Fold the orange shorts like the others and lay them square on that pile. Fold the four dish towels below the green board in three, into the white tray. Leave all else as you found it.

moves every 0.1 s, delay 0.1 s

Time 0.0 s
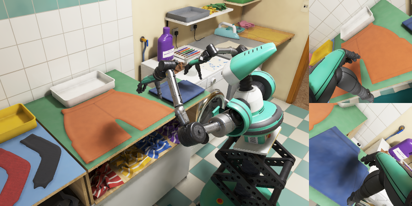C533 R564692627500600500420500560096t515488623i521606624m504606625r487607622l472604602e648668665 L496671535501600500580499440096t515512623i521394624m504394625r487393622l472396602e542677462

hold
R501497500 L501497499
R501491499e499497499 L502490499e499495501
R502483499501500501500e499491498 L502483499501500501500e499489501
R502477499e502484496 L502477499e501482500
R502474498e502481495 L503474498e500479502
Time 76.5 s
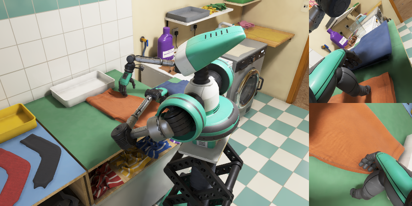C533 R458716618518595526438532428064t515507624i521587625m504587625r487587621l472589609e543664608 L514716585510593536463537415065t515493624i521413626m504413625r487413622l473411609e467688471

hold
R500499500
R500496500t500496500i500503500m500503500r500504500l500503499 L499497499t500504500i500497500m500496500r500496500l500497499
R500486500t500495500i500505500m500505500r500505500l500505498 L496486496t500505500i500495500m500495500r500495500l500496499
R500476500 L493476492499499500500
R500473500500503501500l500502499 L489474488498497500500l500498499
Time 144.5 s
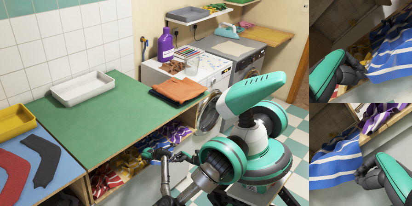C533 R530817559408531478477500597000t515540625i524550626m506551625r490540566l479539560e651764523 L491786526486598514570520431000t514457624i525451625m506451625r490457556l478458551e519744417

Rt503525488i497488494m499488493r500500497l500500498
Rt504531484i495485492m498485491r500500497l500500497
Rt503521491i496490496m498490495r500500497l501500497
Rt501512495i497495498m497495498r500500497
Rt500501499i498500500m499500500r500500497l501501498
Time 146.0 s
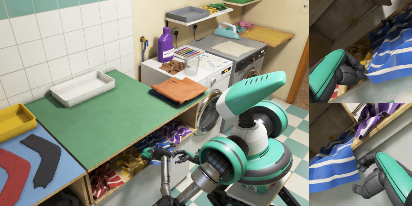C533 R536818563406525477477500597044t515517624i525576625m506576626r490540565l479539559e655762531 L491786526486598514570520431000t514457624i525451625m506451625r490457556l478458551e519744417

R507502508500500503500
R508502509
R506502510
R504502509
R499501506
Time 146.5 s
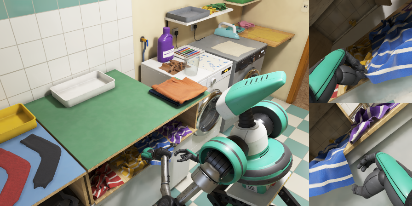C533 R539819568405522477477500597044t515517624i524576626m507576626r491540566l479539560e655761536 L491786526486598514570520431000t514457624i525451625m506451625r490457556l478458551e519744417

R496501504
R494501502
R494500500
hold
hold
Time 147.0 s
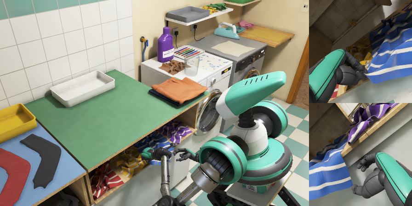C533 R537819569405522477477500597044t515517624i524576626m507576626r491540566l479539560e652761536 L491786526486598514570520431000t514457624i525451625m506451625r490457556l478458551e519744417

R500500500
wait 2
R498499498
R496499496
R496500496
R496500496
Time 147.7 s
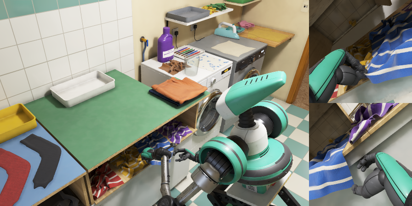C533 R536819568405522477477500597044t515517624i524576626m507576626r491540566l479539560e651761536 L491786526486598514570520431000t514457624i525451625m506451625r490457556l478458551e519744417

R496499496
R496499496
R496500496
R496500496
R496500496
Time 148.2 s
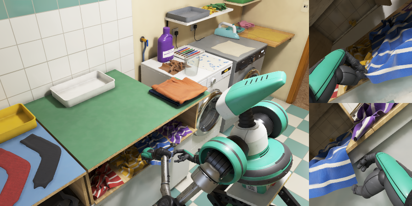C533 R534820566405522477477500597044t515517624i524576626m507576626r491540566l479539560e650762534 L491786526486598514570520431000t514457624i525451625m506451625r490457556l478458551e519744417

R496500496
R496500496
R497499496
R497499496
R496500495499500500500
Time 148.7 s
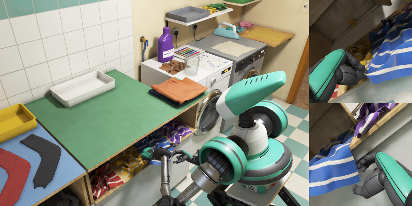C533 R532819564405522477477500597044t515517624i524576626m507576626r491540566l479539560e648763532 L491786526486598514570520431000t514457624i525451625m506451625r490457556l478458551e519744417

R496500495
R496500496
R496500496
R496500496
R496499496
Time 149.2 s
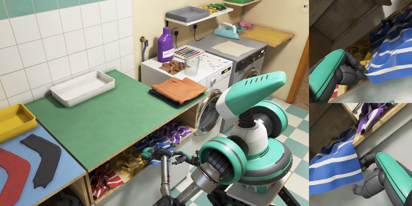C533 R529820561405522477477501597044t515517624i524576626m507576626r491540566l479539560e647763531 L491786526486598514570520431000t514457624i525451625m506451625r490457556l478458551e519744417

R496499496
R497500496
hold
hold
hold
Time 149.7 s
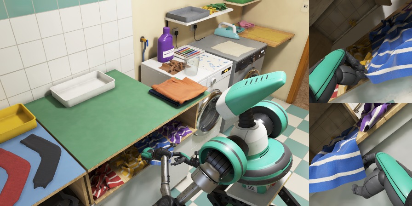C533 R528820560405522477477501597044t515517624i524576626m507576626r491540566l479539560e646763530 L491786526486598514570520431000t514457624i525451625m506451625r490457556l478458551e519744417

Rt500502501i500498500m500498500
Rt500505501i500495500m500494500
Rt500505500i500495500
Rt500506500i500494500m500494500
Rt500506500i500494500m500494500
Ri500494500m500494500
Rt500505500i500494500m500494500
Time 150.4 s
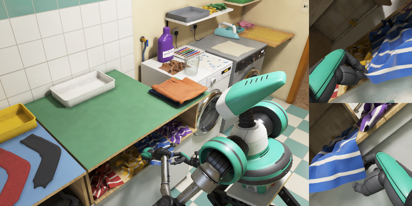C533 R528820560405522477477501597027t515525625i524568626m507567626r491540566l479539560e646763530 L491786526486598514570520431000t514457624i525451625m506451625r490457556l478458551e519744417

Rt500506500i500494500m500494500
Rt500506500i500494500m500494500
Rt500505500i500494500m500494500
Rt500506500i500494500m500494500
Rt500506500i500494500m500494500
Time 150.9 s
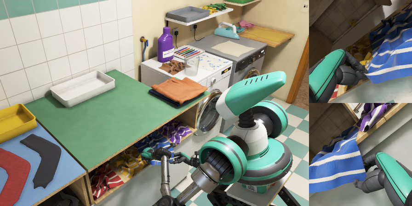C533 R528820560405522477477501597010t515532625i524559626m507558626r491540566l479539560e646763530 L491786526486598514570520431000t514457624i525451625m506451625r490457556l478458551e519744417

Rt500506500i500494500m500494500
Rt500506499i500494499m500494499
Rt500506499i500493499m500494499
Rt499507500i500494499m500495500
Rt500506499i499496499m499497499
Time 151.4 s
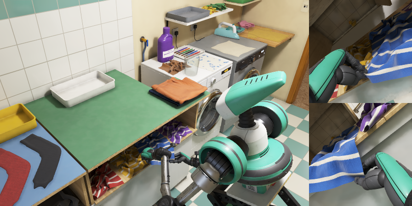C533 R528820560405522477477501597000t515538625i525551626m507551626r491540566l479539560e646763530 L491786526486598514570520431000t514457624i525451625m506451625r490457556l478458551e519744417

Rt501518493i497492497m498491495r500500499l500500499
Rt504535483i494484493m497482489r500500497l500500497
Rt507548470i491476487m497475483l501500497
Rt507546471m497478485r500500497
Rr499500497l501501497
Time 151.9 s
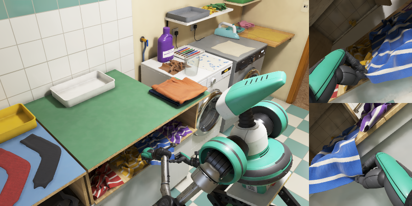C533 R528820560405522477477501597000t515542625i525551626m506546625r491540563l479539557e646763530 L491786526486598514570520431000t514457624i525451625m506451625r490457556l478458551e519744417

hold
Rm497482487r500500497
Rr500501497l500500498
Rt506544472l500500498
Rr500501497l500500498
Rl500501498
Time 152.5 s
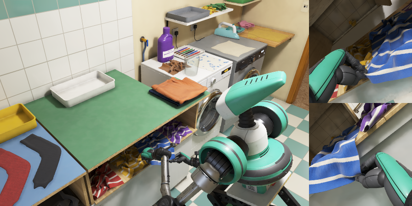C533 R528820560405522477477501597000t516543624i526551626m506544624r490542556l478541551e646763530 L491786526486598514570520431000t514457624i525451625m506451625r490457556l478458551e519744417

Rr500501498
hold
Rr499501499l500501499
Rr499501499
hold
Rr500501500
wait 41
R505493498502498498500 L504498496
R511486495503497494500 L508496492500501499500
R516480493504496491500 L511494490
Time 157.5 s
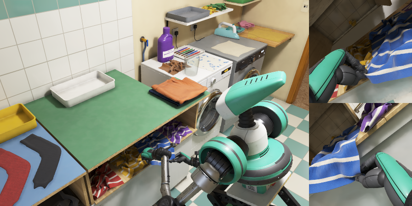C533 R529818559406525476475499597000t516543624i526551626m506544624r490543556l478542551e651764528 L492785525486598514570520431000t514457624i525451625m506451625r490457556l478458551e519744415

R517475491505494490500 L513493488499500498500
R517473491506493490500 L513492488499500498500
R517473493506493489500 L513491489499501498500
R516472495506494489500 L512490490
R515472496505494489500 L511489491500500498500
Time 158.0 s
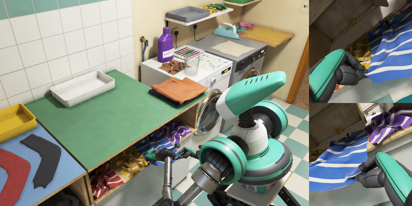C533 R539805556416546470464496593000t516543624i526551626m506543624r490543556l478542551e662764508 L499781519489599513570517430000t514457624i525451625m506451625r490457556l478458551e519741409

R513472498505494490500e509498489 L510487493500500498500
R512471500505495491500e514498506 L510486494499501498500
R511470501504495491500e516497517 L510485495498501497500
R510469501503495492500e514496519 L510482497498500497500
R509468501503495493500e509497515 L510480498498500497500
